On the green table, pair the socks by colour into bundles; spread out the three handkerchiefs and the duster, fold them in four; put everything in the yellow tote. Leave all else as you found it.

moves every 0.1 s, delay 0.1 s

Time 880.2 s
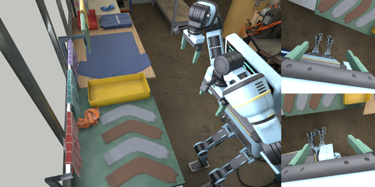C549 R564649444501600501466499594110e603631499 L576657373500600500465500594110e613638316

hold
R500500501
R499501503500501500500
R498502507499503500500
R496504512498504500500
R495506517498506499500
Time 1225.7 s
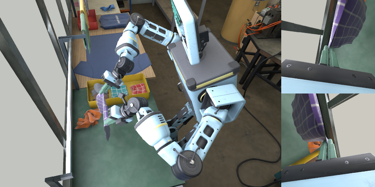C549 R449702424436569466432429483003e495645517 L461702376428570500569571517002e547680316

hold
hold
hold
hold
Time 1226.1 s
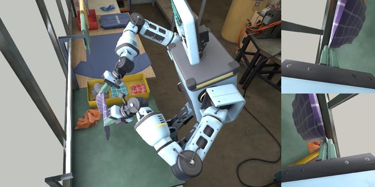C549 R449702424436569466432429483003e495645517 L461702376428570500569571517002e547680316

hold
R501505500501500499500 L501505500500500499500
R502511501501501498500 L503511501500500498500
R504517501501501498500 L505517501500499498500
R507520501502501497500 L507520501500499497500
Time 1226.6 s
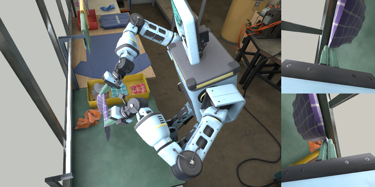C549 R450704424437570467430430483003e495645516 L462704376429571500570570517002e547681316

R511521502502501496500 L510522502500499496500
R514521503502501496500 L514521503500500496500
R518519504502501497500e499502498 L519519504500500496500
R522517505502500496500e500500499 L522517505500499496500
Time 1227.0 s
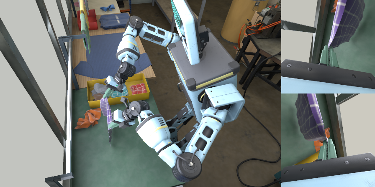C549 R454713425440574470427434482003e493649515 L466713377433574499573566518002e548684316

R524516505502500496500e500500500 L523516505500499496500
R523517506501501496500 L523517506500499495500
R522519505501501496500 L522519505500500495500
R520520504502500497500 L520520505501500496500e506504497
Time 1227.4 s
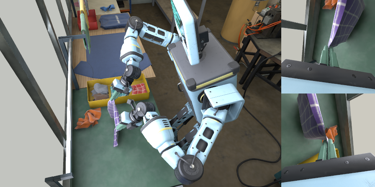C549 R464720428444578472423438481003e493649515 L476720379437578498576562519002e550687315

R519521504502500497500 L519521504501500497500
R518521504501500496500 L518521504500500497500
R518522504501501496500 L518522504500499496500
R518522504501501497500 L518522505500499496500
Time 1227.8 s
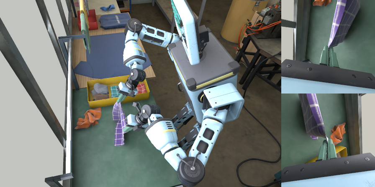C549 R472729430448581474420443480003e492653514 L484729381441581499579558519002e553690314

R518522504501500497500 L518522504500500496500
R518522504502500497500 L518522504501500496500
R518522504502500496500e497510494 L518521504500499496500
R519522504502500496500e498509491 L518522504500499496500
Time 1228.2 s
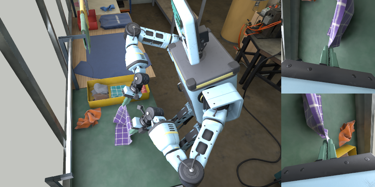C549 R480738432451584476418447480003e490658512 L492739383446584499582553520002e554694313

R518523504502501496500 L518522504500500495500
R517523504502501496500 L518522504500500495500
R518523504503501495500 L518523504500499495500
R518522504503501495500 L517522504499499495500
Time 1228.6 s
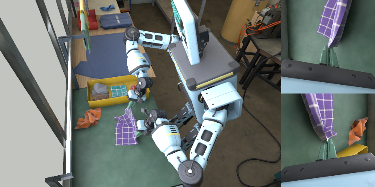C549 R488748434456588479415452479003e489663509 L500748385452588499586547521002e555698314

R518521504502501496500 L518521504499499495500e499508503
R519521504502500496500 L519521505500500495500e500508502
R520520504503500495500 L520519505500500494500e501508502
R520519505503501494500 L520518505500499493500e500509503
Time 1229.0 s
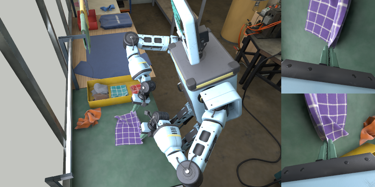C549 R496757435462591483412459478003e488670506 L508758387458591498589541522002e555702315

R521517505503501492500 L521517505500499492500
R523517505503501491500 L522517505500499491500
R521514504503500492500 L522514505501500491500
R519512504503500493500e500506494 L520512504501500492500
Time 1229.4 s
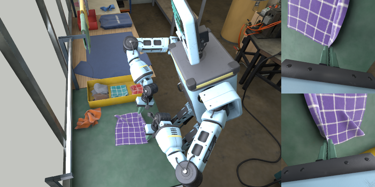C549 R505765438472595488407470478003e488675503 L517765390469595497592531523002e555706317

R515509504503500494500 L515510503500500494500
R511506502502500495500 L511507503500500495500
R506503501
hold
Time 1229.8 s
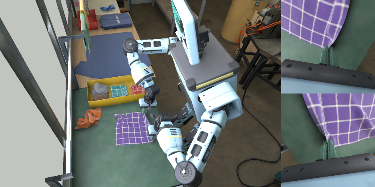C549 R512769439480598492405479476003e488678501 L524769391478598498595521523002e556709318

L500500500
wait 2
R502501502500501500500 L501500501
R505501503500502500500 L502501502500501499500
R508501504500503499500 L504501502501503499500
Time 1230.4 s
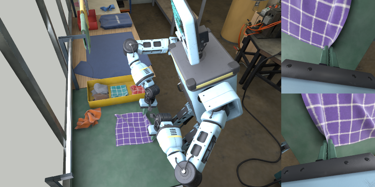C549 R513769440481598492405480477003e488678502 L524770392479598498595521523002e556709318

R511501505500504499500 L504501503501504499500
R512501506500504499500 L504501503500504498500
R511501505500503498500 L504501504500503498500
R509501504500503498500 L503501503500502499500
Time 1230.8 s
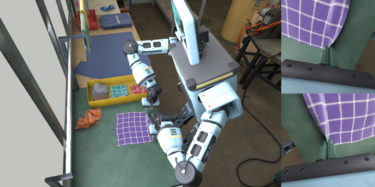C549 R517770442482598493404481482003e488680502 L526770393481598500597519518002e555709318

R507501503 L503501502501502499500
R504501502500501500500
hold
hold
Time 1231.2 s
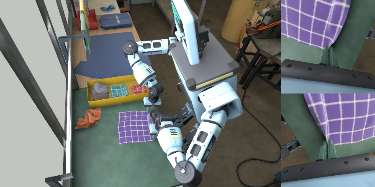C549 R520770443483598494403482485003e488681502 L527770394482598501597517516002e555709318

hold
R500500500501500498507 L501500500499501499508
R501500500501500497526 L502500500499501497526
R502500500502501495500 L502500501500501495500
R503499500502501493515 L502499501500501494516
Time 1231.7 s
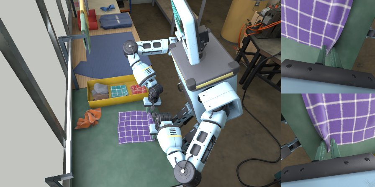C549 R520770444485599495402485485023e488681502 L528770394485599501598515515022e555709318

R503498500502501493500 L501497500499501493500
R503495500502501494500 L500494500499501493500
R502490500502502495500e500491501 L500490500500501494500
R502486500501502496500e500488502 L501486500500501496500
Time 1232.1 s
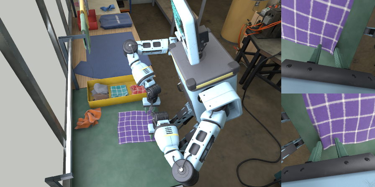C549 R522769444495600498401495486038e488681503 L528769394494600500599506513038e552708319

R502486500501501496500 L500486500499501497500
R502489500 L500490500499501497500
R500494500 L499494500
L500498500
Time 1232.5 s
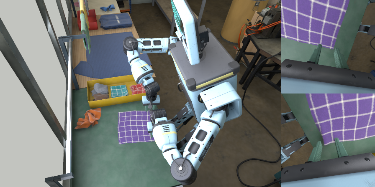C549 R522764444500600500401500488038e487676504 L528764394500600500599500512038e550705320

hold
hold
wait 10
R500503500
R501507501
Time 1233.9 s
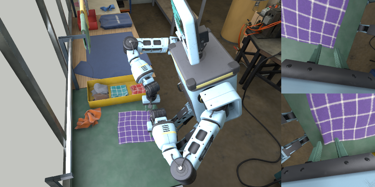C549 R522763444500600500401500488038e487676505 L528763394500600500599500512038e550705320

R502511502
R503514503
R504514503
R506511503
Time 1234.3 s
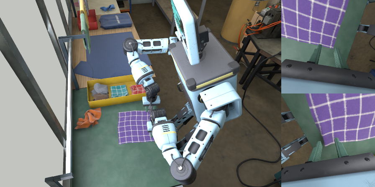C549 R523768444500600500401500488038e487679504 L528763394500600500599500512038e550705320

R508507503
R511504503
R515503503
R519502503
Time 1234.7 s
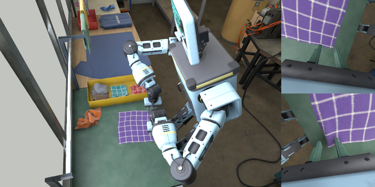C549 R526771446500600500401500488038e488683503 L528763394500600500599500512038e550705320

R519501502
R517500501e501502490
R511499500
R505496499
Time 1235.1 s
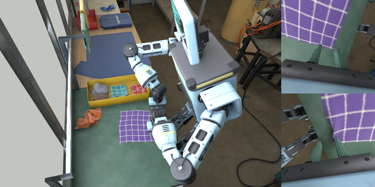C549 R534771447500600500401500488038e488685500 L528763394500600500599500512038e550705320

R500490498
R495486497
R492488497
R490492497
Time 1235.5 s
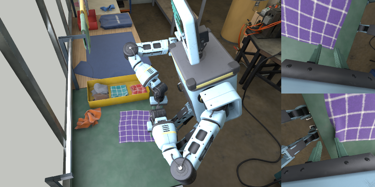C549 R534768446500600500401500488038e488682499 L528763394500600500599500512038e550705320

R488495497
R487497497
R489499497
R491500498
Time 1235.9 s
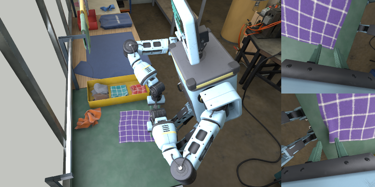C549 R530765445500600500401500488038e488680502 L528763394500600500599500512038e550705320

R495500499
hold
hold
hold
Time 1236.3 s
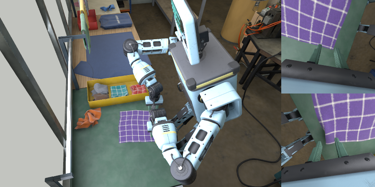C549 R527765444500600500401500488038e488679502 L528763394500600500599500512038e550705320

R496500500500501500503
R491500499500501500510
R486500499500502500500
R483501498500503500508
R481501498500503500500
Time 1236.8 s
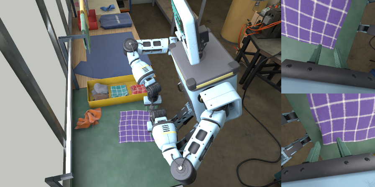C549 R525765444500600500401500489048e488679504 L528763394500600500599500512038e550705320

R482502499500503500508e500497505
R483503499500504500500e500497504
R486504499500504500500
R490508500
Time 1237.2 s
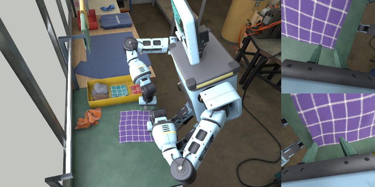C549 R516766443500600500400500495064e487678506 L528763394500600500599500512038e550705320

R492511500
R495511500
R497509500
R499505500
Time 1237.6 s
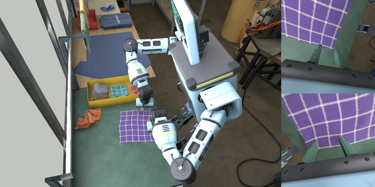C549 R512770443500600500400500497064e487681507 L528763394500600500599500512038e550705320

hold
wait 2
R500501500
hold
R500501500
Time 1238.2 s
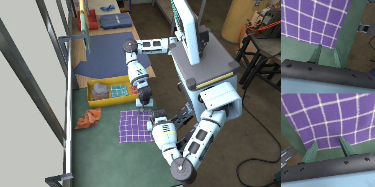C549 R512772443500600500400500497064e488682507 L528763394500600500599500512038e550705320

R500502500
hold
R500502500
hold
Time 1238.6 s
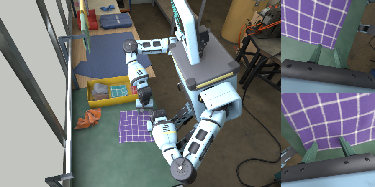C549 R512772443500600500400500497064e488682507 L528763394500600500599500512038e550705320

R500501500500500500492
R502501500
R504501500500500500489
R505500500
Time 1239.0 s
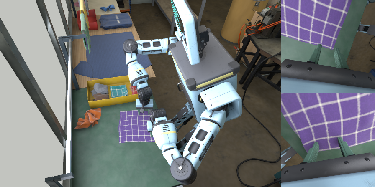C549 R512773443500600500400500497056e488683506 L528763394500600500599500512038e550705320

R505500500500500500491
R505500500
R505500500500500500492
R505500500
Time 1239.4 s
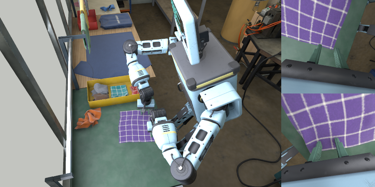C549 R515773443500600500400500497038e488683506 L528763394500600500599500512038e550705320

R505501500500500500491
R505501500
R505500501500500500492
R504500500
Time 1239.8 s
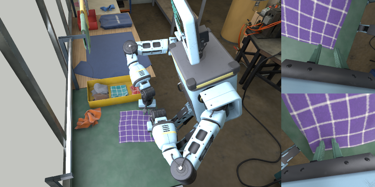C549 R517773443500600500400500497021e488684505 L528763394500600500599500512038e550705320

R504500500
R503501500
hold
R500501500
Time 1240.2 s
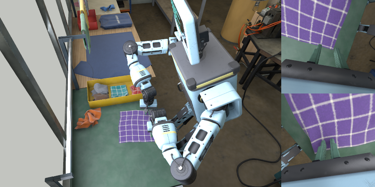C549 R518773443500600500400500497013e488684505 L528763394500600500599500512038e550705320

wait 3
R500502500
hold
hold
R499502500
R496502500
R494502500
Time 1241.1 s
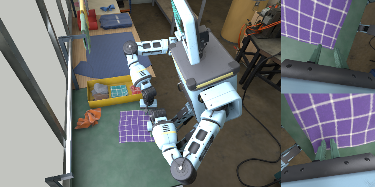C549 R518773443500600500400500497013e488684505 L528763394500600500599500512038e550705320

R493502500
R493502500
R493502500
R493502500
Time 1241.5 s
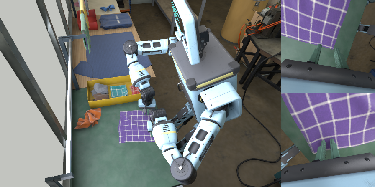C549 R516773443500600500400500497013e488684505 L528763394500600500599500512038e550705320

R493502501
R493502501
R493502500
R493502500
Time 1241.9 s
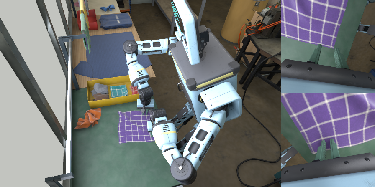C549 R514773443500600500400500497013e488684506 L528763394500600500599500512038e550705320

R492502500
R494502500
hold
R498502500
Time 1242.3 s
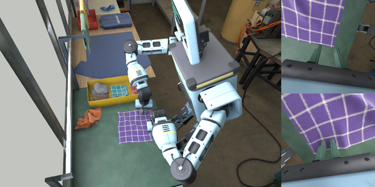C549 R511773443500600500400500497013e488683507 L528763394500600500599500512038e550705320

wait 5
R501502500
R503502500
R505502500
R506502501
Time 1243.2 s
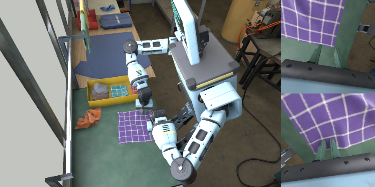C549 R512773442500600500400500497013e488683507 L528763394500600500599500512038e550705320

R507502501
R507502500
R506503500
R506502500
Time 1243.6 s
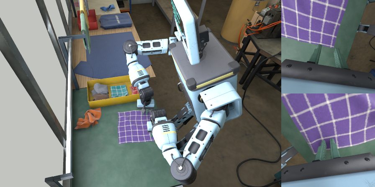C549 R514773443500600500400500497013e488684506 L528763394500600500599500512038e550705320

R506502500
hold
hold
hold
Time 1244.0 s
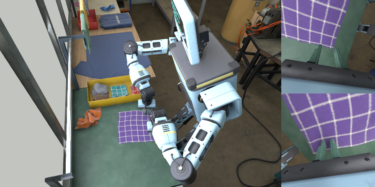C549 R516773443500600500400500497013e488684506 L528763394500600500599500512038e550705320

R500498500
R501495500500500500503
R502491500
R504488501500500500510
R507488501500499500500
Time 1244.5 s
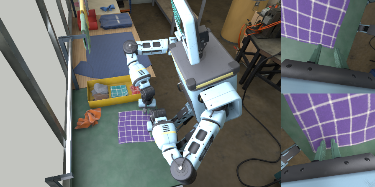C549 R516771443500600500400500497016e488683506 L528763394500600500599500512038e550705320

R511490501500498500507
R514493501500497500500
R516495500500497500504
R515497500
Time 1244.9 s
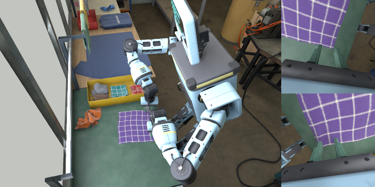C549 R521767443500600500400500494033e488681506 L528763394500600500599500512038e550705320

R511499500500499499500
R506500500
hold
hold
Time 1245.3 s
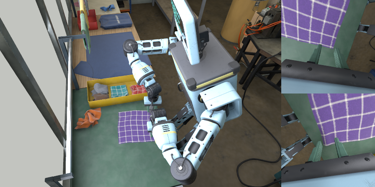C549 R525766443500600500400500492037e488681504 L528763394500600500599500512038e550705320

hold
R501502501 L501503501
R501504501 L502506501500501500500
R502506501 L503509501
R502507500500499501500 L503511502501501500500
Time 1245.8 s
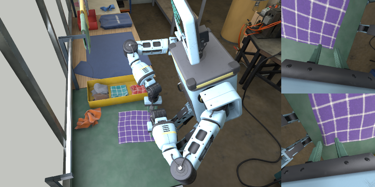C549 R526767444501600500400501492037e488682504 L529764394500600500599500511038e550706320

R503508500 L504512502501502500500
R503508501 L504512501
R502507501 L503509502500501500500
R501505500e500500498 L502507502
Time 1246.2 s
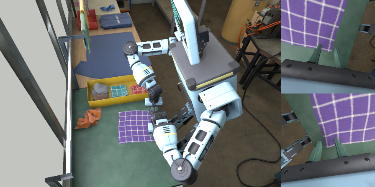C549 R527770444500600500400500491037e488684503 L530769395500600500600500509038e551708320

hold
hold
hold
L500500500
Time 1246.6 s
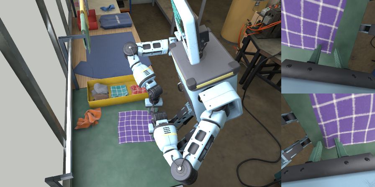C549 R527771444500600500400500491037e488684502 L531771395500600500600500509038e552709321

R500501501 L500501500
R500502500 L500502500
R500503500 L500502500
L500502500
R500502500 L500502500
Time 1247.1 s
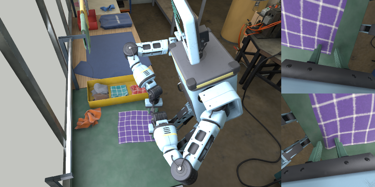C549 R527772444500600500400500491037e488685502 L531772395500600500600500509038e552710321

R500502500 L500502500
R500503500 L500503500
R500503500500500500496 L500503500500500500495
R499502500 L499502500
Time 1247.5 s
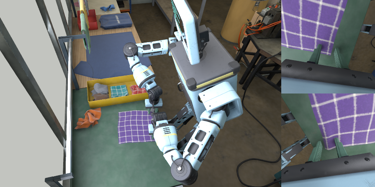C549 R527773444500600500400500491037e488686502 L531773395500600500600500509037e552710321

R497502500500500500492 L497502500500500500496
R496502500 L496502499
R496502500500500500494 L497502499500500500494
R496502500 L496502499
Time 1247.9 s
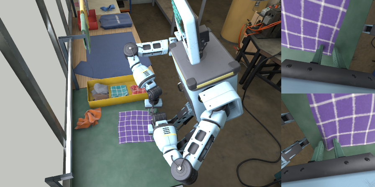C549 R526773444500600500400500491023e488686502 L530773395500600500600500509023e552710321

R496502500500500500496 L497502500500500500496
R495502500 L496502500
R495502500500500500496 L496502500500500500495
R496502500 L496502500
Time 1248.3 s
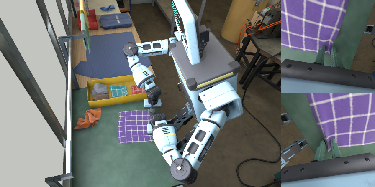C549 R525773444499600500400499491014e488685503 L528773395499600500600501508014e551710321

R496502500499501500493 L496502500500500500493
R496502500499501500493 L496502499500500500493
R497502500500500499495 L497502499
R497502500 L498502500500500500495
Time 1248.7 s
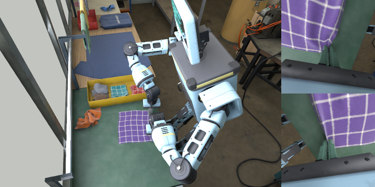C549 R524773444499600500400499491004e488685504 L527773395500600500600500508005e551710321

L498502500
R499502500
hold
hold
R498498500 L499497500
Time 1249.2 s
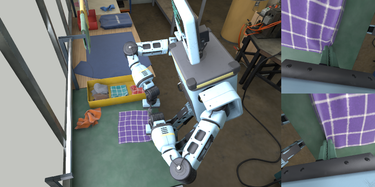C549 R523773444500600500400500491002e488685504 L527773395500600500600500508002e551710322

R497492500 L498492500
R496486500 L496486500
R495482499 L494482499
R492480499 L491480499
